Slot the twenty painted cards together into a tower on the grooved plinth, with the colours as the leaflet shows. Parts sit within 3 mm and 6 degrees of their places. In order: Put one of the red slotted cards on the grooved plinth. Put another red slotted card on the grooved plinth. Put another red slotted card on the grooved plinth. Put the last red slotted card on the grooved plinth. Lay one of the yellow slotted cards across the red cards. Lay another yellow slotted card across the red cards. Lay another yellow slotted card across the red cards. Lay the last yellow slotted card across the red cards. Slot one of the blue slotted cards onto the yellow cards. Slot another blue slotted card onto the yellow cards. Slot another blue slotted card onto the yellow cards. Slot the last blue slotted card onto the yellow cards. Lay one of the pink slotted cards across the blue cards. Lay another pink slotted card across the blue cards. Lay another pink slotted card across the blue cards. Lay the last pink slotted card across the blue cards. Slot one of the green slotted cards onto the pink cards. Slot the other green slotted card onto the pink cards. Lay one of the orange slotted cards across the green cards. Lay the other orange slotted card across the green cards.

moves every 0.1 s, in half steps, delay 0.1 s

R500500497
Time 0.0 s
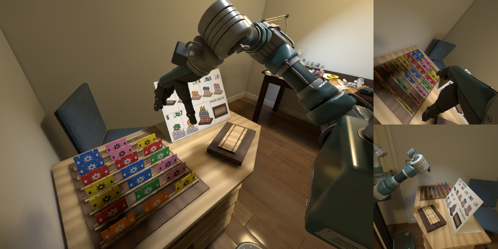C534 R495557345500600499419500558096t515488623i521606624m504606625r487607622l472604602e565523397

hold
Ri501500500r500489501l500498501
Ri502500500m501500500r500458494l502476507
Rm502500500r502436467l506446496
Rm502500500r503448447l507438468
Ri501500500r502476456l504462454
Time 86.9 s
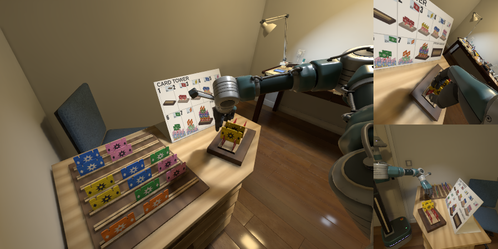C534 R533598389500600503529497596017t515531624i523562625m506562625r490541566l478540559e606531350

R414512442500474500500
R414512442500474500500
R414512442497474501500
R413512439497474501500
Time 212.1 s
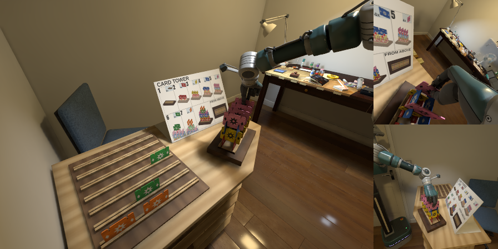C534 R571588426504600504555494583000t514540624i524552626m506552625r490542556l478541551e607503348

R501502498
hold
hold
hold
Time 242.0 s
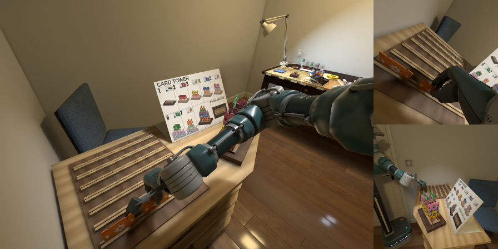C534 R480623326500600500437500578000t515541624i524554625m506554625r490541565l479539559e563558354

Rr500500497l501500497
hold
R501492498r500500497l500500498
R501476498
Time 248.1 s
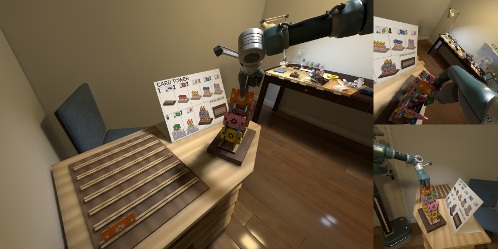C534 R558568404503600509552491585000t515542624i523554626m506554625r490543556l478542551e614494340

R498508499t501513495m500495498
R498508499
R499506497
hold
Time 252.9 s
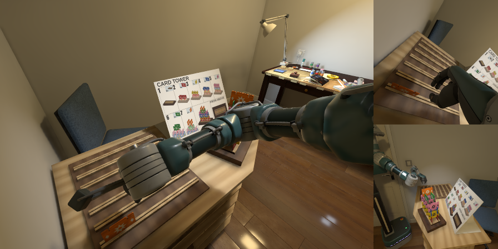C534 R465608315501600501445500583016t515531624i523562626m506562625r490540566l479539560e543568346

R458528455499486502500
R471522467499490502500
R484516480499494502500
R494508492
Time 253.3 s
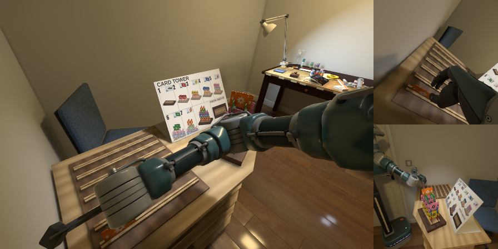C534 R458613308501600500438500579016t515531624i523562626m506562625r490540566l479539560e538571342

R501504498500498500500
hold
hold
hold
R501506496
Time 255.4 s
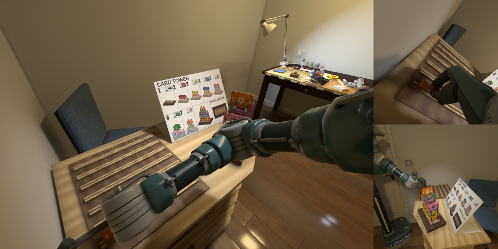C534 R458623308500600500437500578000t515540624i524552626m506553625r490540561l479539555e540575340

R501458498
R503442499
R510432508500504500500r500501498l500501498
R523430520500508500500
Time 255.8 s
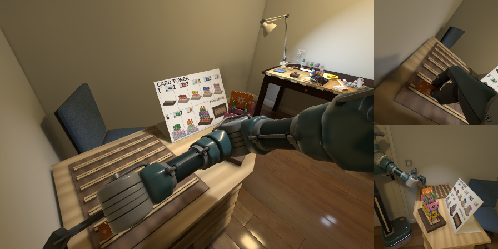C534 R458611309499600500438500579000t515540624i524552626m506553625r490540558l479539553e539572342

R537434535501512498500
R551440549503516499500r499501499l500501499
R563446559502520501500
R569454565500522500500
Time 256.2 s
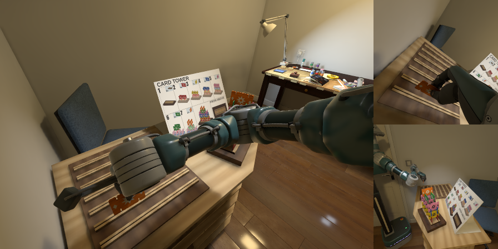C534 R467599317499600501446499584000t515540624i524552626m506553625r490541557l478541551e543567346

R570458569501524498500r500502499l500501500
R570458569503524499500
R570460568503524499500
R570460568501524498500
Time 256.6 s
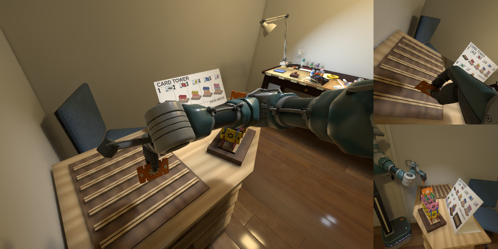C534 R484589335499600501464499593000t515540624i524552626m506553625r490543556l478542551e562556355

R570460569501524498500
R572460570503524499500
R572460568503524499500
R570460568501524498500
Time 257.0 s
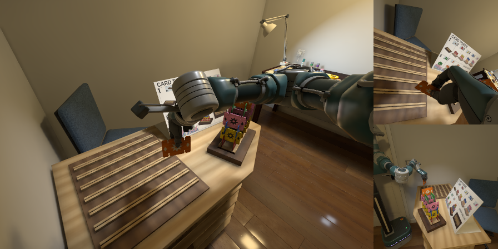C534 R500580351500600502481498598000t515540624i524552626m506553625r490543556l478542551e580539359

R570460568501524498500
R570460568502522501500
R572458568502522501500
R572458568501524498500
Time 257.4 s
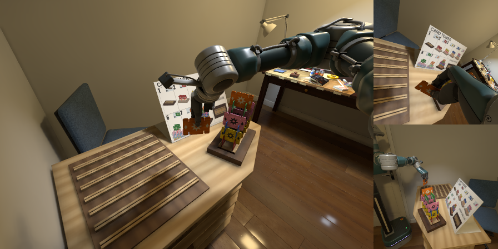C534 R516572366500600503499497600000t515540624i524552626m506553625r490543556l478542551e596509355

R570458569501524498500
R572460570502524501500
R572460570502524501500
R572458570503524499500
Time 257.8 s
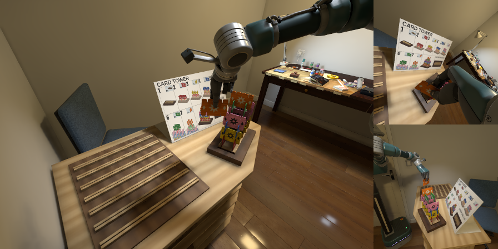C534 R531563382501600503517497599000t515540624i524552626m506553625r490543556l478542551e606491345

R570458569503524499500
R570460569503524499500
R570460568503524499500
R570462568503524499500t503512496i498493497
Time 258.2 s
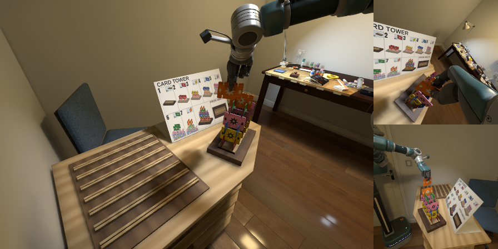C534 R545555396502600504532496595000t515540624i524552626m506553625r490543556l478542551e610486339

R568468567503522499500
R563480563501520498500
R553496551500518500500
R538516538502514501500
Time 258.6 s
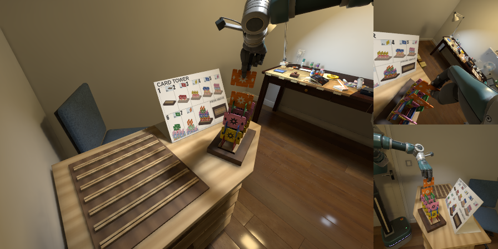C534 R561550412502600503548496587000t515540624i524552625m506553625r490543556l478542551e612484337

R524530523503510499500
R513542511
R506544502
R501534498
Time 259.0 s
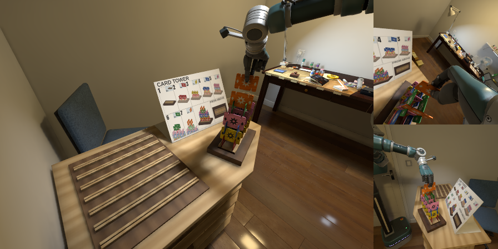C534 R564558415503600504552495585000t515540624i524552625m506553625r490543556l478542551e611486339

R501518496
hold
R499500497
hold
hold
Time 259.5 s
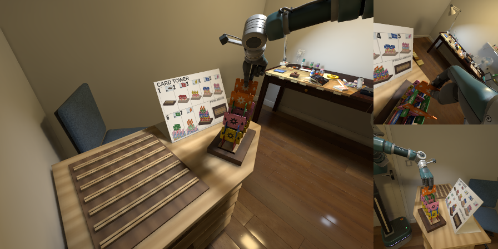C534 R564561415503600504552495585000t515540624i524552625m506553625r490543556l478542551e611487340

hold
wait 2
R501502496502504501500
R502506494504508501500
R503508492506508502500
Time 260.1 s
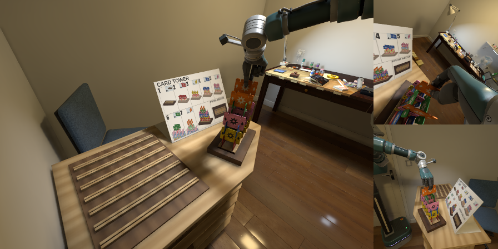C534 R565562415503600505555494583000t515540624i524552625m506553625r490543556l478542551e610488340

R502508494504506501500
R501508498
R501510498
R501512498
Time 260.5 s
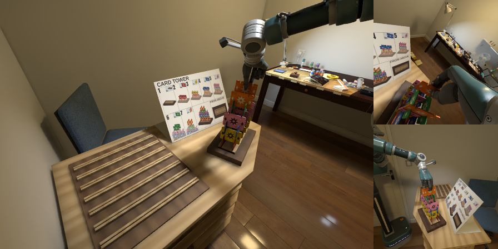C534 R565564415502600507557493582000t515540624i524552625m506553625r490543556l478542551e610488340

R499510497
R499510497
R501510496
R501510496t504513495m499494497
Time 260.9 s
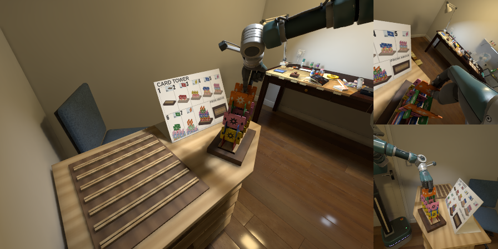C534 R565567415503600507557493582000t515540624i524552625m506553625r490543556l478542551e610489341

R499508497
R499510497
R499510497
R499510497500502500500
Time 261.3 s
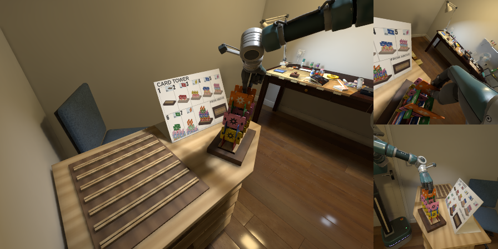C534 R565569415502600507557493582000t515540624i524552625m506553625r490543556l478542551e609490342

R501506498
R501504498
hold
hold
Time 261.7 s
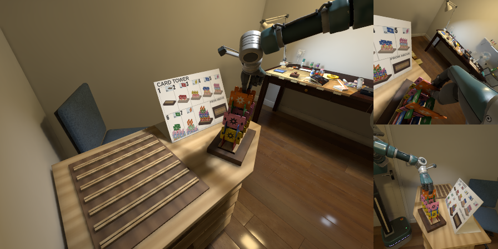C534 R565571415503600507558493581000t515540624i524552625m506553625r490543556l478542551e609490343

hold
Rt503510497i498494498m500495498
R501496498t501504499i499498499m500498499
Rt500499500i500501500m500501500
R499494497t500499500
R499494497t500498500i500502500m500502500
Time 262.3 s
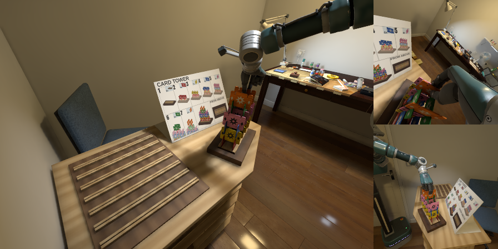C534 R565570415502600507558493581000t515539624i524553626m506554625r490543556l478542551e609490342

R501492496t500498500i500502500m500503500
R501484496t500495500i500506500m500505500r500500501l500500501
R499472497t500494500i500508500m500507500r500499504l501498503
R497462495l501497504
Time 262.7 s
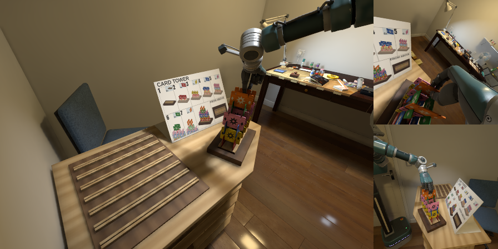C534 R565568415502600507558493581005t515536624i524556626m506557625r490543556l478542551e609490342

R496456492r500498506l500499504
R489458482r500500504l500499502
R478466470t500498500i500502500m500502500r500500504l500500502
R469476454t500492500i500507500m500507500r500500502
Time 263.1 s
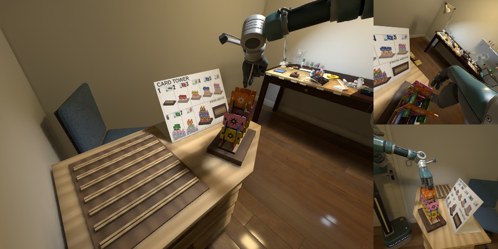C534 R564560414502600507558493581016t515532624i524562626m506562625r490541562l478540556e611487340

R462482443i500507500m500507500r500500502l501500502
R457486437
R457490439r500500502l500500502
R464494448500500500500r500499501l500500502
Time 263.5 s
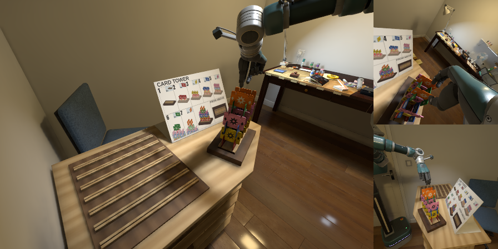C534 R556555402502600507558493581030t515524624i524569626m506569625r490541565l479539558e610486339

R473496460r500499501
R482498473
R489498482
R495498490
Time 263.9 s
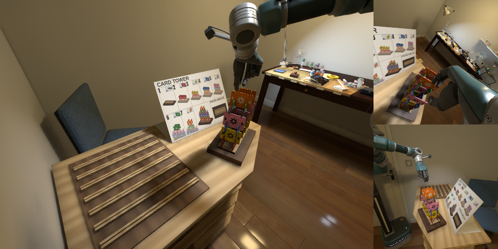C534 R550555394503600507558493581031t515524624i524570626m506570625r490540566l479539560e609486340

hold
hold
hold
hold
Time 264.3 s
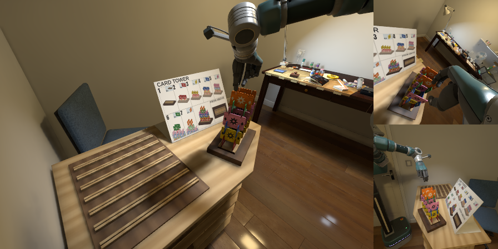C534 R549555393502600507558493581031t515524624i524570626m506570625r490540566l479539560e609486341

hold
hold
hold
hold
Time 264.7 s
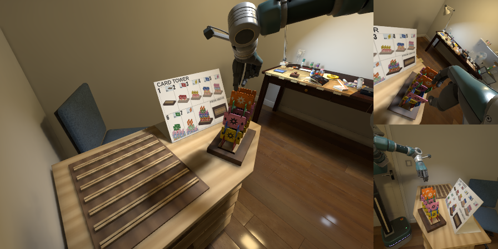C534 R549555393502600507558493581031t515524624i524570626m506570625r490540566l479539560e609486341

hold
hold
hold
hold
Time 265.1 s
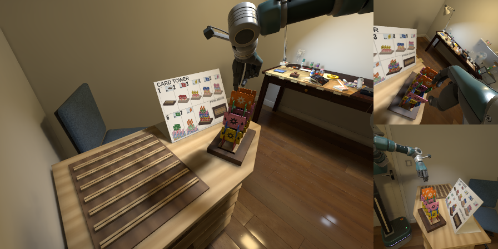C534 R549555393502600507558493581031t515524624i524570626m506570625r490540566l479539560e609486341

done
